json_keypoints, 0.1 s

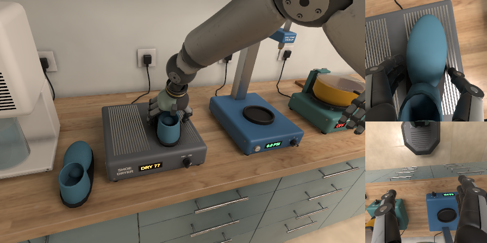R 334 43 235, 0 0 -100, 0 100 0, 126, tips 0 -75 145, 23 74 147, 0 74 147, -23 74 147. L 633 510 110, 42 -1 -91, -23 -97 -10, 94, tips 0 57 145, 23 -55 147, 0 -55 147, -23 -55 147. Camera 48 692 525, 76 -31 -57, -32 -94 8
{"right": {"points": [333.9, 43.5, 355.4, 333.8, -29.6, 235.4, 333.7, 116.5, 235.4], "thumb": [0.0, -75.3, 145.1], "index": [23.0, 73.6, 146.7], "middle": [0.0, 73.6, 146.7], "ring": [-23.0, 73.6, 146.7]}, "left": {"points": [581.9, 511.4, 219.1, 619.8, 455.2, 105.0, 645.7, 565.3, 115.8], "thumb": [0.0, 56.6, 144.9], "index": [23.0, -54.8, 146.8], "middle": [0.0, -54.7, 146.8], "ring": [-23.0, -55.1, 146.7]}}

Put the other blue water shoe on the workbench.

{"right": {"points": [333.8, 43.5, 355.4, 333.7, -29.5, 235.4, 333.7, 116.6, 235.5]}, "left": {"points": [581.8, 511.6, 219.5, 619.8, 455.0, 105.4, 645.9, 565.8, 116.4], "thumb": [0.0, 57.0, 144.9], "index": [23.0, -55.0, 146.6], "middle": [0.0, -54.4, 146.8], "ring": [-23.0, -54.8, 146.7]}}
